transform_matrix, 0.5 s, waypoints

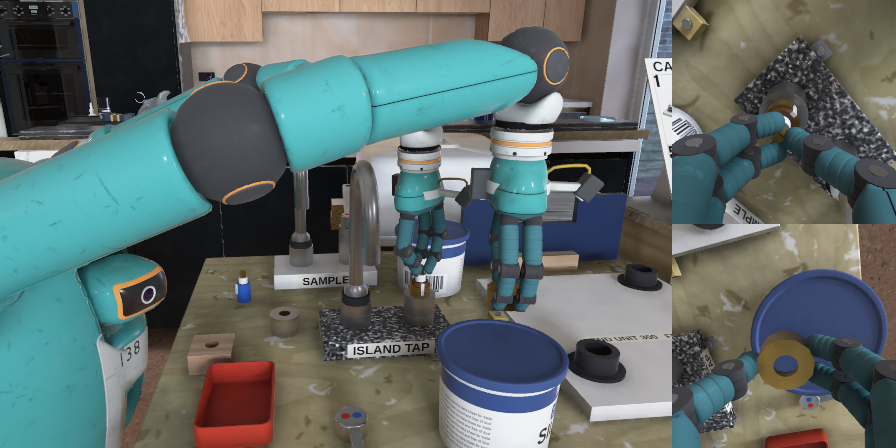R 600 -189 1156, 0 0 -100, -19 -98 0, 30, tips 0 -24 145, 12 23 147, -12 23 146. L 558 9 1108, 6 5 -100, -72 -69 -8, 0, tips 0 8 143, 12 -8 145, -12 -5 144. Base. Camera 357 -698 1395, 10 95 -30, 99 -11 0
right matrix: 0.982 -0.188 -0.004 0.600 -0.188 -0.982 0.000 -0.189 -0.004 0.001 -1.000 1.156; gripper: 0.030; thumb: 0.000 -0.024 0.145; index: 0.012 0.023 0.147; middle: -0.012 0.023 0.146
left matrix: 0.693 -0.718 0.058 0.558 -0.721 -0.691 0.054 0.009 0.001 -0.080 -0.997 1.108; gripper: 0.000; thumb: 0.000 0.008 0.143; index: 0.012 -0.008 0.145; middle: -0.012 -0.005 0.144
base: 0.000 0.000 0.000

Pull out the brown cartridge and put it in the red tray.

right matrix: 0.982 -0.188 -0.005 0.600 -0.188 -0.982 -0.001 -0.189 -0.005 0.001 -1.000 1.156; gripper: 0.015; thumb: 0.000 -0.006 0.139; index: 0.012 0.008 0.142; middle: -0.012 0.009 0.142
left matrix: 0.694 -0.718 0.059 0.559 -0.720 -0.692 0.054 0.010 0.002 -0.080 -0.997 1.106; gripper: 0.027; thumb: 0.000 0.023 0.145; index: 0.012 -0.022 0.146; middle: -0.012 -0.022 0.147
